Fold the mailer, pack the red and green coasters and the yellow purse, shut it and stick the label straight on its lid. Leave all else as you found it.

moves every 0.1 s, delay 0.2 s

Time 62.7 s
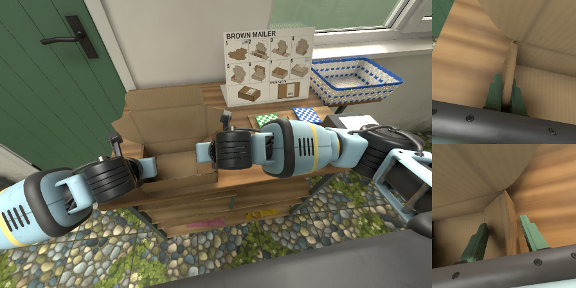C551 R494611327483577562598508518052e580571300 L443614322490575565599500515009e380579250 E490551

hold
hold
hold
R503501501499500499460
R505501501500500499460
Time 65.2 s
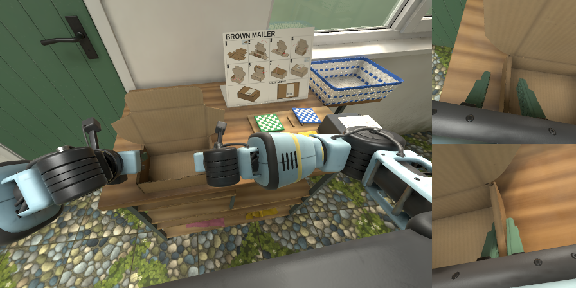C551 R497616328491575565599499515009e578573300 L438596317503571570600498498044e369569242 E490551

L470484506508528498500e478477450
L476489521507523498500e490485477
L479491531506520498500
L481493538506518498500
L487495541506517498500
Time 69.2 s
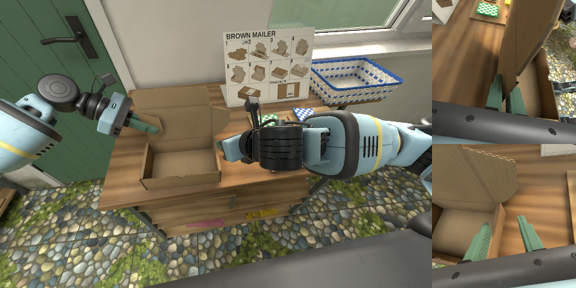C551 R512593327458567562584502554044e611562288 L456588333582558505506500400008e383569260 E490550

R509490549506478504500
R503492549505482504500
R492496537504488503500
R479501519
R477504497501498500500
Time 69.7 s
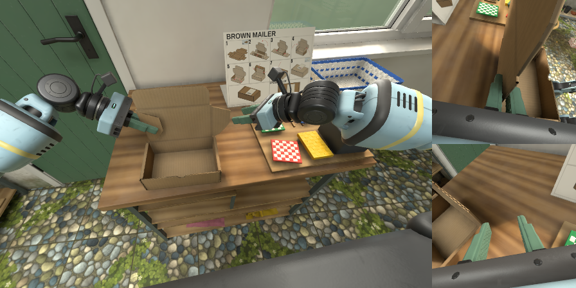C551 R515589350433558547557500582044e618556284 L456588333582557505506500400008e383569260 E490550

R485502481
R492501474e503501497
R495501476
R492501480500496500500
R487501484500489500500
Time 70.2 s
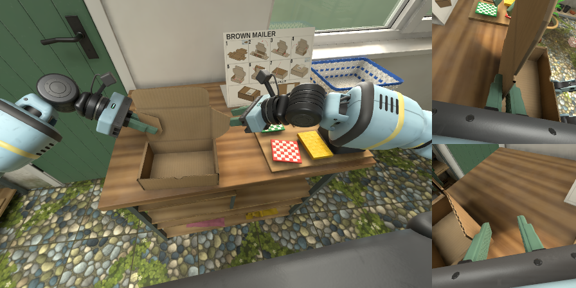C551 R509590342433557547557499582044e616558285 L456588333582558504505500400008e383569260 E490550

R486501489500483499500
R488500495500480499500
R488500497500478500500
R484500498500476500500e483510511
R479501498500473500500e473519515
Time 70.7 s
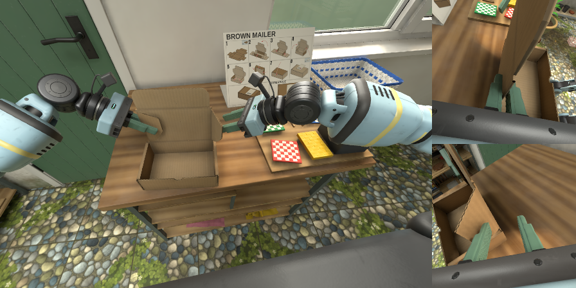C551 R503590337422558524529500596043e614555288 L456588333582557504505500400008e384569260 E490550

R476501497500475500500e467517517 L501500501500499500500
R474500497501479500500e466511517 L501500501
R475499498501486500500e471505514
R478500499500494500500
R482499500
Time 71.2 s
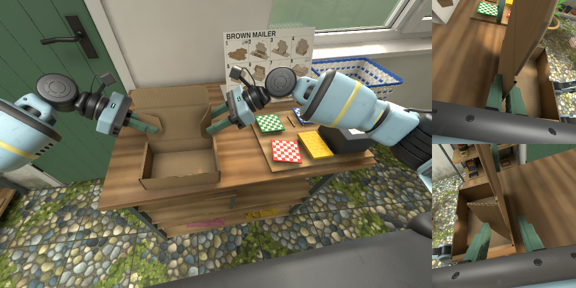C551 R491590336419558490488500599044e598561296 L456588333582557505506500400007e383569260 E490551

R486500501
R491500501
hold
hold
hold
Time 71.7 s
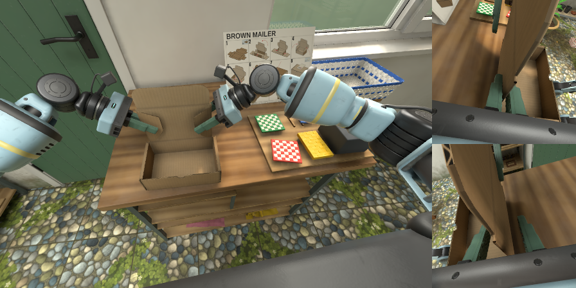C551 R484589336419558489487500599044e593562299 L456588334582558505506500400007e383569260 E490550

hold
R504500500500500500460 L500500500500500500540
R507500500500499500460 L501500500500501500540
R503500500500498500465 L504501501500501500538
R497500499500497500500 L506501502
R496500499500497500500 L500501501500499500500
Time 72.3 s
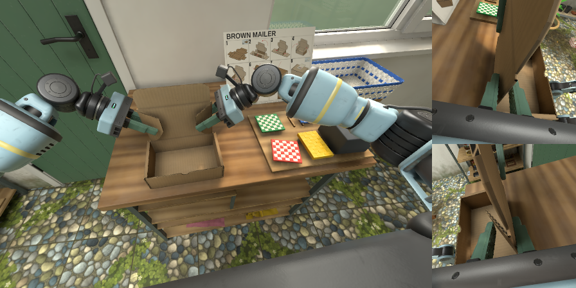C551 R486589336419558489486500599013e593562298 L457588334582558505506500400032e384569260 E490550

L492501498500497500500e492497493
L482500496500496500500
L474499495
L469501495
L470502494500499501500
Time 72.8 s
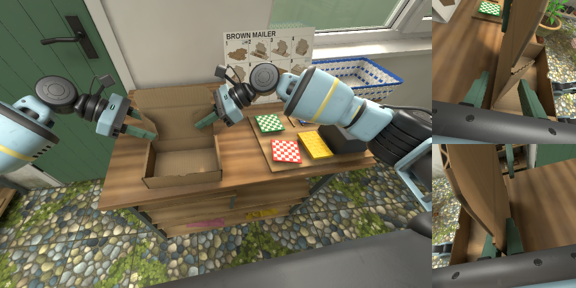C551 R485590336420558486483500599009e592562299 L452588333581558508510500400048e380568256 E490550

R500500500 L482507481499499508500
L496512467498500515500
L501514461498501518500e482487482
L502515462498501518500e485486485
L506517470498500514500
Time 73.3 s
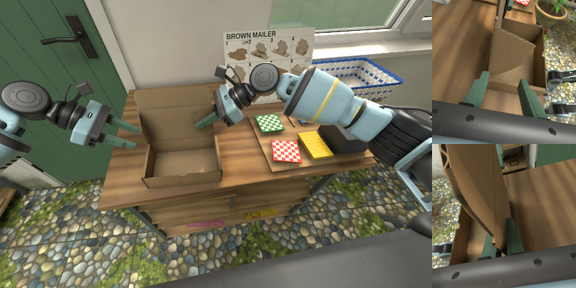C551 R485590336420558486483500599009e592562299 L443592322572569508510500401048e371565247 E490550

L510518481498500510500
L508512490
hold
L500500500500500500500
hold
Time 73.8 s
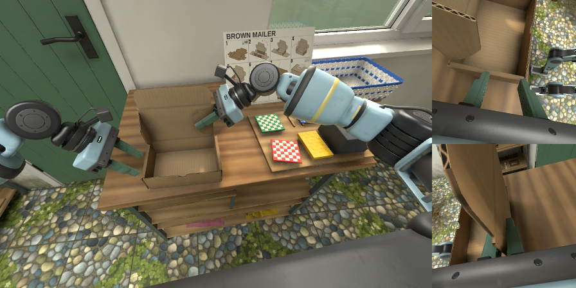C551 R485590336420558486483500599009e592562299 L446599310557582506510500401048e369563245 E490550

R500500500500500500540
R500500500500500500540 L502504502
R501500500500500500540 L504508504500501500500
R504501501500501500540 L503512504
R507501501500503500540 L501513502
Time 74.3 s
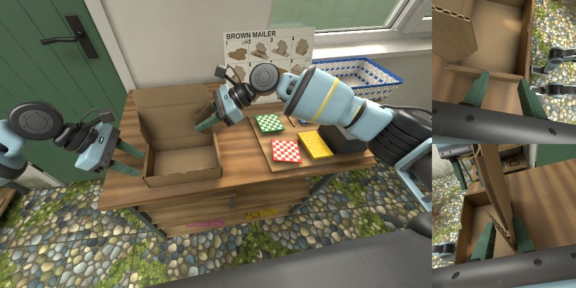C551 R485590336420558486483500599043e592562299 L446601311557582506510500400048e370564246 E490550

R509501500500504500540 L499510500
R511501500500504500533
R519501502499503500500
R526501502500502500500e522497490 L499510499
R530501503500502500500e524496488
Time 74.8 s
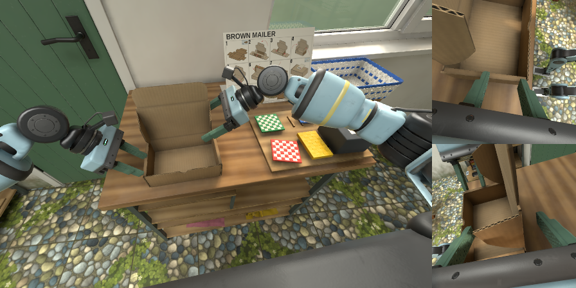C551 R492590336419558491489500599105e599562296 L447602312558581507509502400047e370565246 E490550

R534499504e523497487
R544495505500500498500e527494484
R556491504500501495500e532487481
R562498498499504484500e532479480
R565509492499507473500e530472480
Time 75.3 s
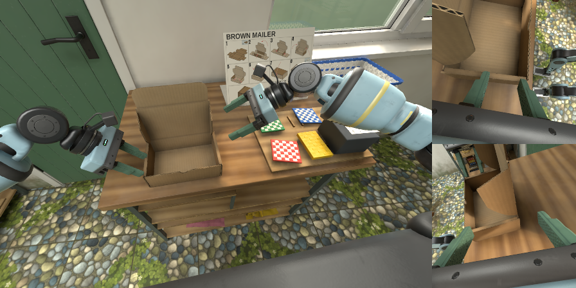C551 R518588337423563494493500600105e613559288 L447602312558581507509503400047e370565246 E490551

R566515489499508468500
R567515489499509467500
R569515489500509466500
R565514489500508467500
R540508494499506479500
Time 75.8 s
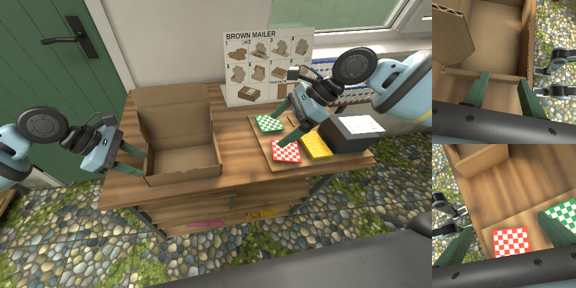C551 R552593331465594502508501600105e626547277 L447602312558581507509503400047e370565246 E490550

R513503499
hold
hold
hold
hold
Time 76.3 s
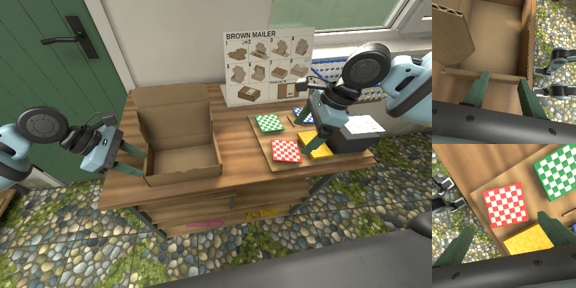C551 R562595329483599502513500599105e628546275 L447602312558581507509503400047e370565246 E490550

R498501502
hold
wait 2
R493519503e496504504
R487536505e492510508
R488537505e493511507
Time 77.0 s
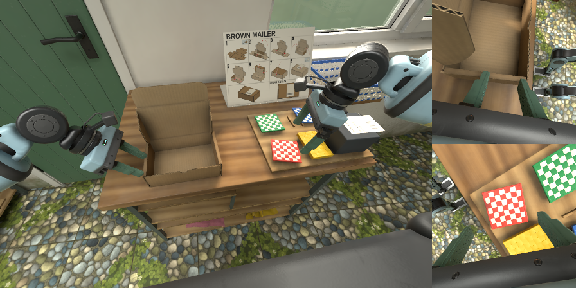C551 R562596329483598503513500599105e627546277 L447602312558581507509503400048e370565246 E490551

R493529503e496509504
R497523502
R499519501
R500511501
hold
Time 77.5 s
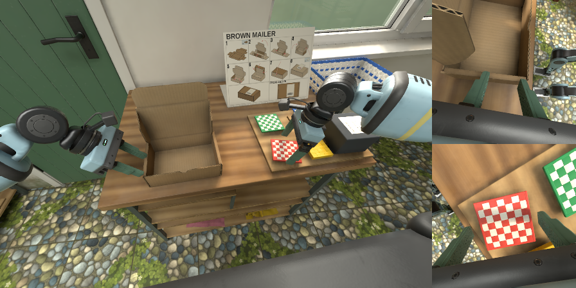C551 R557614330483599502513500599105e624551279 L447602312558581507509503400047e370565246 E490551

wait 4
R500500501
hold
hold
hold
R500501501500500500480
hold
hold
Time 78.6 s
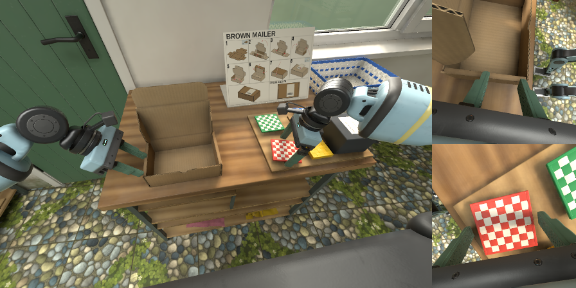C551 R558614330483599502513500599095e624551279 L447602312558581507509503400047e370565246 E490550

hold
R499494500
R499483500500500500494
R494471500500505500500
R485462497499512500500
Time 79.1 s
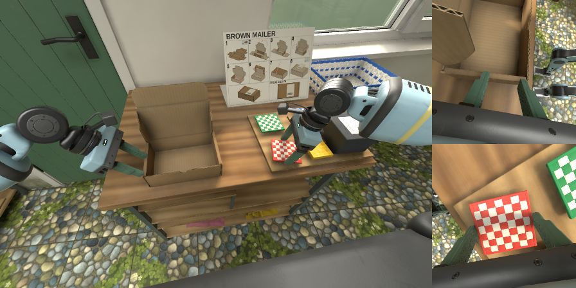C551 R558612330483599502513500599089e625550278 L447602312558581507509503400047e370565246 E490550

R472467493499520500500
R459483489499528500500e480493520
R449495486499533500500e473498525
R445500485499535501500e464501529
R444502485499534501500e459502530
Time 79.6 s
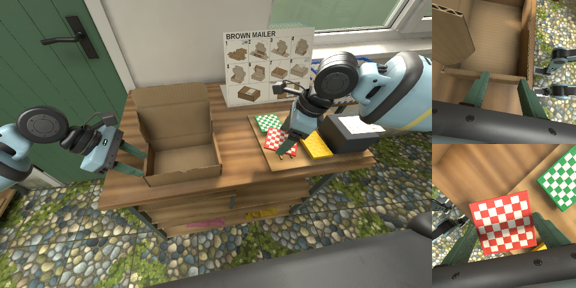C551 R540598326486599510553499585089e617547287 L447603312558581507509503400047e370565246 E490551

R445502486498531501500
R445502488498528501500
R444503489499525500500
R443503490499523500500
R443503491500522500500e438499515
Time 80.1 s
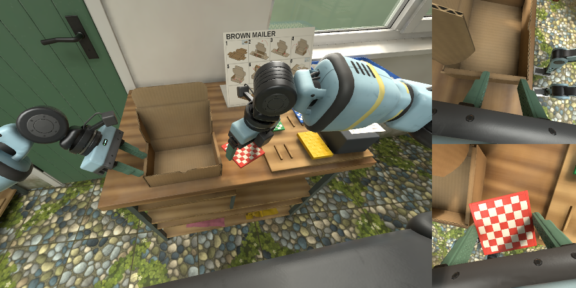C551 R513598319492599515588500547089e590549302 L447602312558581507509503400047e370565246 E490550

R444503497500519500500
R445504508500512501500
R451511515499506501500
R463519517
R477527514
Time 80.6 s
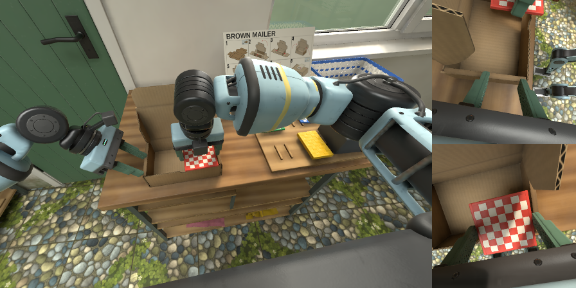C551 R483600319498599517599499517089e558550307 L447602312558581507509503400047e370565246 E490550

R491533508501500501500
R499533503e499513498
R501526502e500510498
R500515502
R500507501
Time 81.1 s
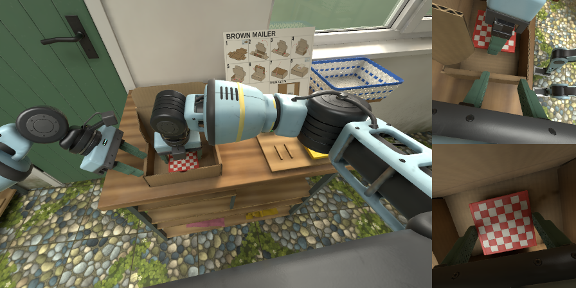C551 R474615323497598518599500516089e552557305 L447602312558581507509503400047e370565246 E490551

hold
hold
R500501501500500500516
hold
hold
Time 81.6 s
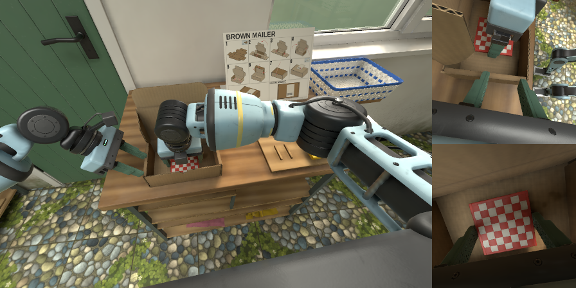C551 R474618323497598518599500516089e552558305 L447603312558581507509503400047e370565246 E490550

hold
R500489498
R501464493
R510452488
R528460482e528478505
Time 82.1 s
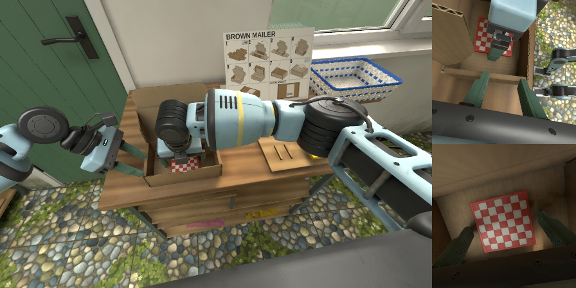C551 R475614322497598518599500516105e553555306 L447603312558581507509503400047e370565246 E490550

R545474484499495499500
R556485493499486499500
R560493501500478499500
R560496507500472500500
R559498513500469500500e566495481
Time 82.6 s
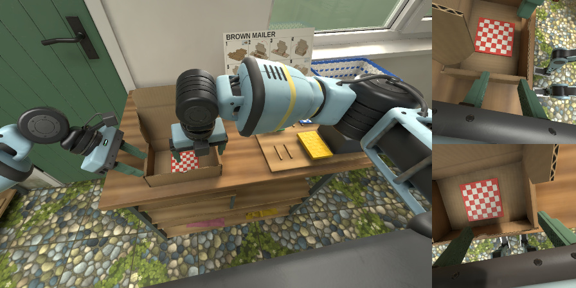C551 R495597316495598517596500530105e578549306 L447603313558581508509503400047e370565246 E490550

R557499519500468499500
R552499528501468499500
R544500539501469500500
R540501547501470499500
R536502550501471499500
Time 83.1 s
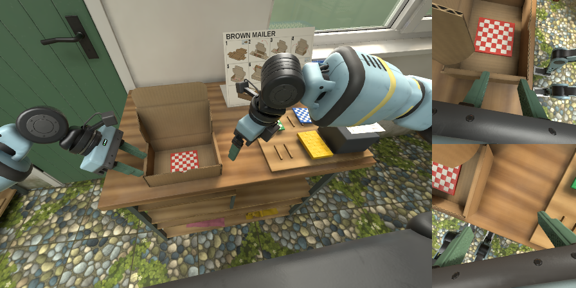C551 R526595325487598511563500578105e607547294 L447602312558581508509503400048e370565246 E490551

R535502552501470499500e500497500
R534502551501470499500e494496504
R534501550502471499500e488497508
R532502548502473499500
R528502542501477499500
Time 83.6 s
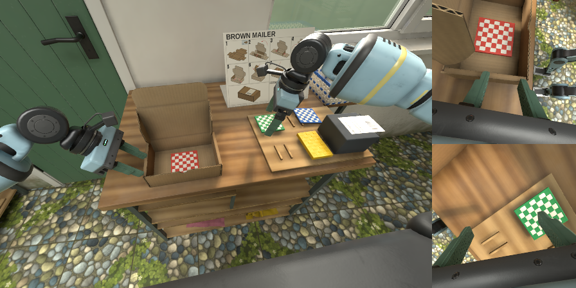C551 R546596352483598502513501599105e607546295 L447602312558581508509503400047e370565246 E490550

R515502523501486499500
R504501508
hold
hold
hold
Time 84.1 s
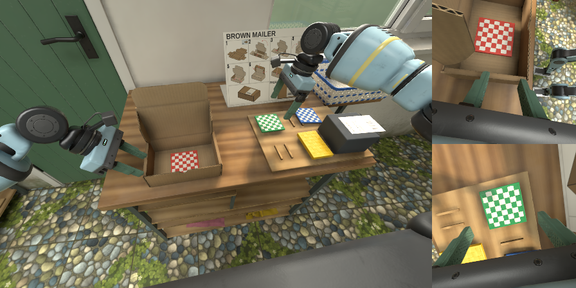C551 R556596365483599498485500599105e601546298 L447602312558581508509503400048e370565246 E490550

hold
R499501501
R499501502
hold
hold
R498504500
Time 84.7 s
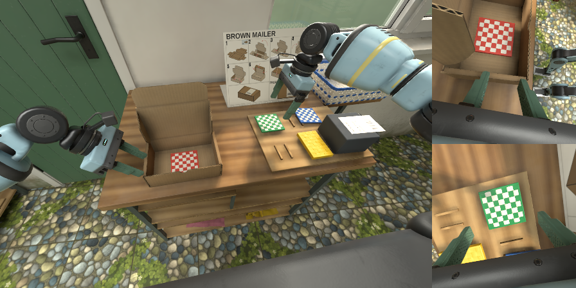C551 R556596365483599498485500599105e600546298 L447602312558581507509503400047e370565246 E490550

R491518499
R486532497
R488533497
R493526499500499500500
R497522501
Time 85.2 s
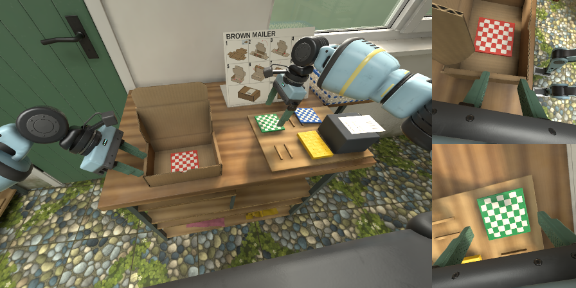C551 R552607364483599498485500599105e599551298 L447602312558581507509503400047e370565246 E490550

R499519501e498504500
R500511501
hold
hold
hold
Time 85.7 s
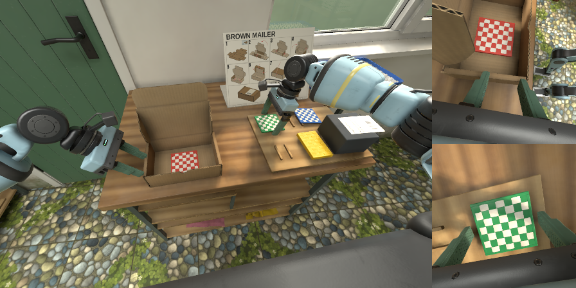C551 R551615364483599498484500599105e598554298 L447603312558581507509503400047e370565246 E490550

hold
hold
hold
hold
R500501501500500500480
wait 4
R500501500499500500494
R499493500
R499481501500501500500
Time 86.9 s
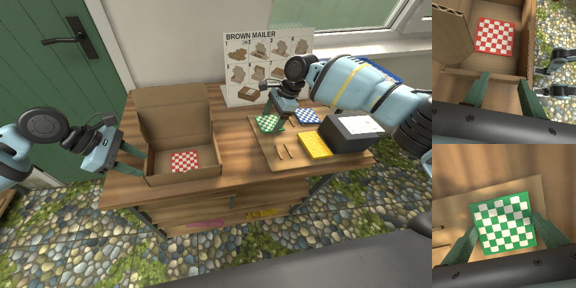C551 R551615364483599498484500599089e598554298 L447603312558581507509503400047e370565246 E490550

R494469497500507500500
R484462489499517500500
R475468476499525500500
R471484461499530501500
R470497452499531501500e517497491
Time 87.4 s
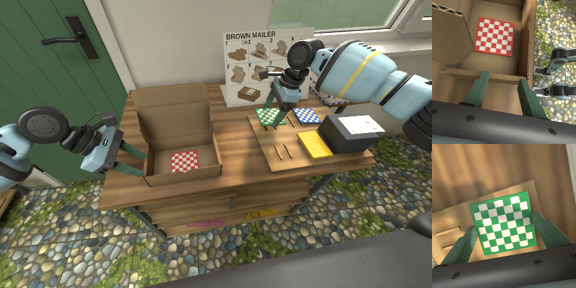C551 R545599358484599502507499600089e602548297 L447603312558581507509503400047e370565246 E490550

R470501449498530501500
R469502449498530501500
R467502450498531501500
R463503454498531500500
R455503462498531500500
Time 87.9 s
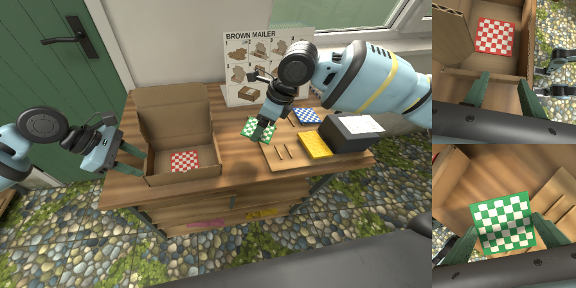C551 R528598331487598512561499579089e606548295 L447602312558581507509503400047e370565246 E490550

R447503472498531500500e451501522
R441504481498531501500e439499522
R439504489499529501500
R439504495499525500500
R440506503499519500500
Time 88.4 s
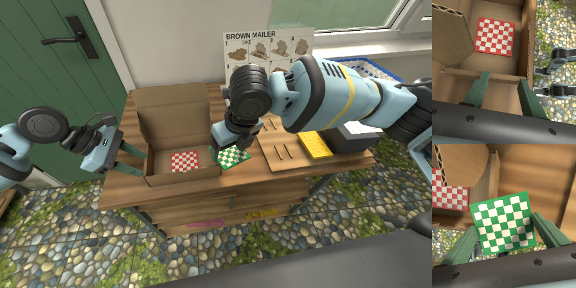C551 R502599318494598516592500539089e579549306 L447602312558581507509503400047e370565246 E490550

R446511515500510501500
R456518520
R477529514
R494535506e494515497
R501530503e501512498
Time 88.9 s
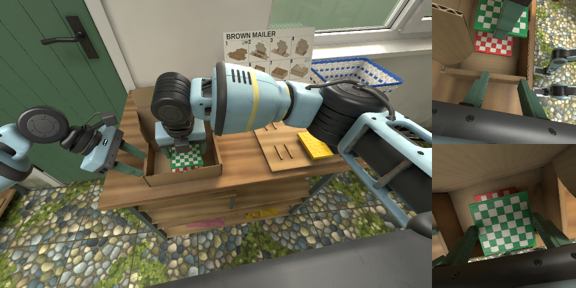C551 R475605322498599517599499516089e552553306 L447602312558581507509503400047e370565246 E490550

R501520503e501508499
R500511501
R500503501
hold
hold
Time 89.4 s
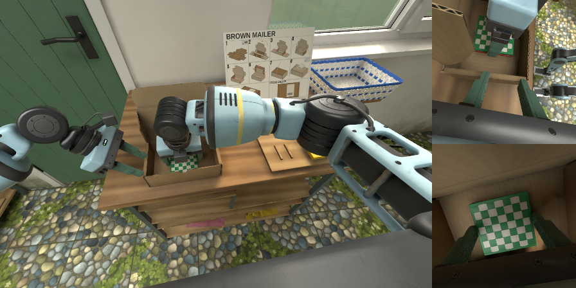C551 R474616323497598518599500517089e552557305 L447602312558581508509503400047e370565246 E490551

R500501501500501500513
hold
hold
hold
R500493499
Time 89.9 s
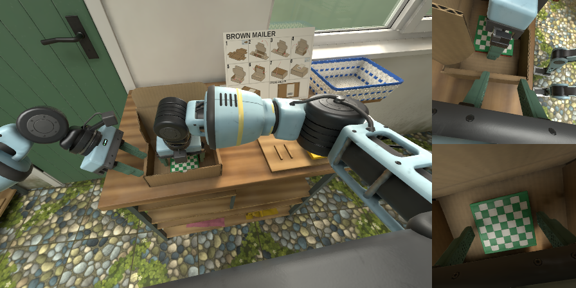C551 R474616323497598518599500516102e552557305 L447602312558581507509503400047e370565246 E490550

R502470494
R510453488
R528459482
R546475483499499499500e544486503
R557486493e555491499
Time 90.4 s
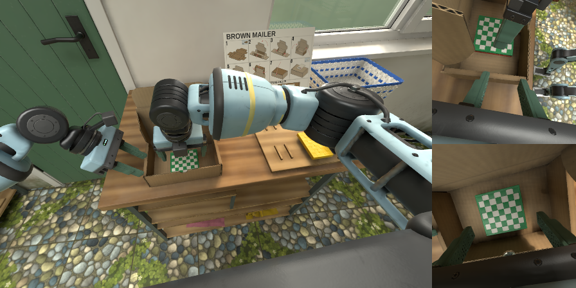C551 R480601318497598518599500516102e559551307 L447602312558581507509503400048e370565246 E490550

R561491502e560496494
R561494508e561498489
R562495511e561496484
R561496513e558495480
R560497513499501499500e555496476
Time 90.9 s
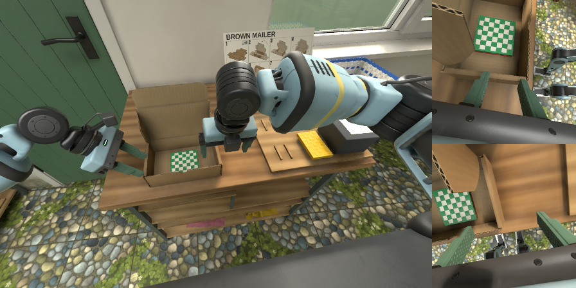C551 R516595319497598517599500517102e590548302 L447603312558581507509503400047e370565246 E490550

R561498514e552497472
R561499515e548497469
R560500515499500500500e543498467
R560500515e538497466
R559499515e533496466
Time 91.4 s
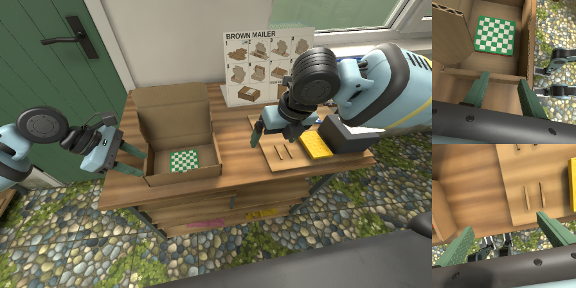C551 R546593325498599515599500516102e618545286 L447602312558581508509503400047e370565246 E490550

R561499515
R561500515499500499500
R553500513
R530499508
R508500503
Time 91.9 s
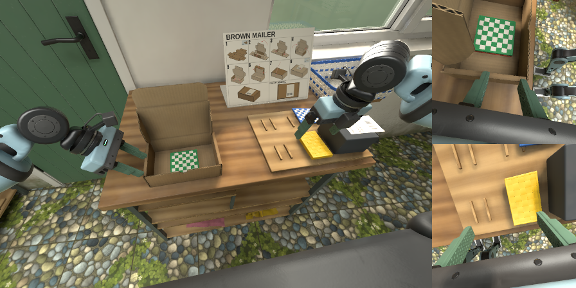C551 R580593332498599514599500516102e633544268 L446603313558581508509503400047e370565246 E490550

hold
hold
hold
R500509508501500498480
R502518516501500496500
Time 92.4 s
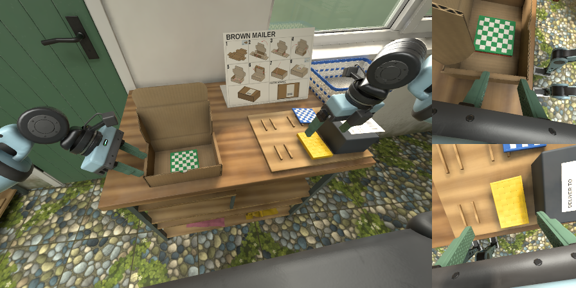C551 R581593332498599514599499516102e633544268 L447603313558581508509503400048e370565246 E490551

R503522518500501496500
R502523516500501497500
R502524511501500498500
R502525507e499504501
R502522504
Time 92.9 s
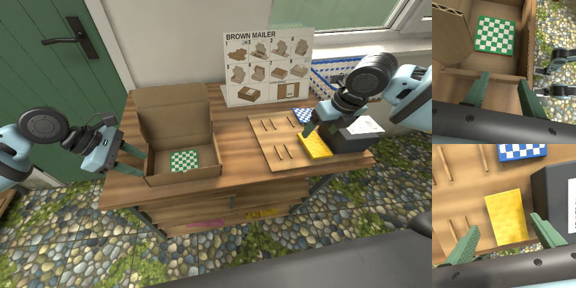C551 R582606339504599515599494516082e630548272 L447603312558581507509503400047e370565246 E490551

R501518503
R500516502
R499514501
R499508501
hold
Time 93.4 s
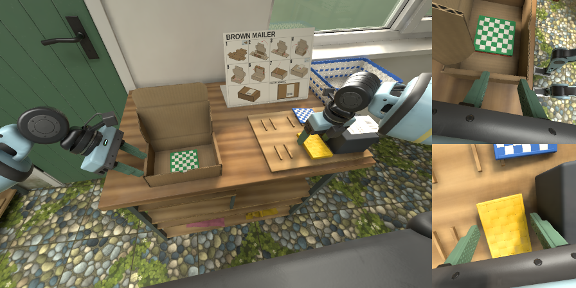C551 R583614340504599515599494516082e629550273 L447603312558581508509503400047e370565246 E490550

R500500501
hold
R500501501500500500483
hold
hold
hold
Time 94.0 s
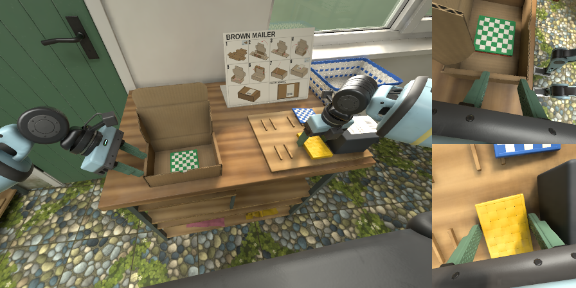C551 R583615340504599515599494516069e629551273 L447603313558581508509503400047e370565246 E490550

R499498500
R499487500499500500493
R497475500499500500504
R487466498
R474463494
R458475488500500501500e488492516
